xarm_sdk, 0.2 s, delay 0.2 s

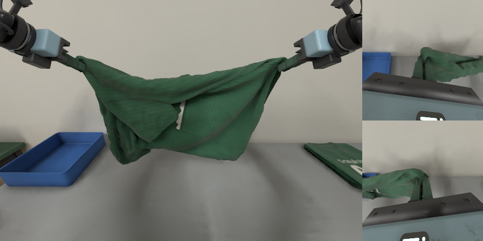R 647 -307 516, 83 22 -51, 26 -97 0, 4. L 643 302 518, 83 -22 -51, -26 -97 0, 4. Base. Head 0 26. Camera 202 0 552, 90 0 -43, 0 -100 0
right.set_servo_cartesian([646.8, -307.4, 516.0, -179.8, -59.1, 14.9])
right.set_gripper_position(30)
left.set_servo_cartesian([643.1, 302.3, 517.6, 179.8, -59.5, -14.9])
left.set_gripper_position(34)
base.move(0.0, 0.0, 0.0)
head.move(0.1, 25.7)

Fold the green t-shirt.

right.set_servo_cartesian([644.5, -306.4, 481.1, -180.1, -59.6, 15.1])
right.set_gripper_position(19)
left.set_servo_cartesian([641.2, 302.4, 483.5, 180.1, -59.8, -15.0])
left.set_gripper_position(46)
base.move(-0.1, 0.1, 0.0)
head.move(0.1, 25.8)
